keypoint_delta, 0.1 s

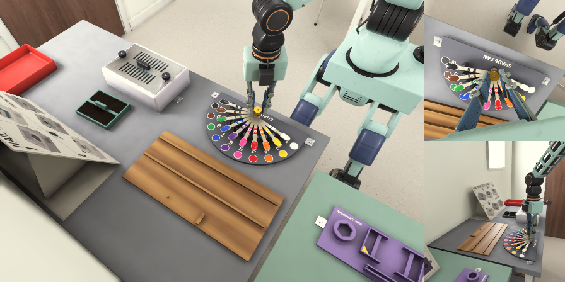R 111 600 531, 1 100 0, 100 -1 1, 23. Base. Camera 667, -2 82 57, 100 3 0

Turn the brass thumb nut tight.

R500500500524500503476500497 B500500500
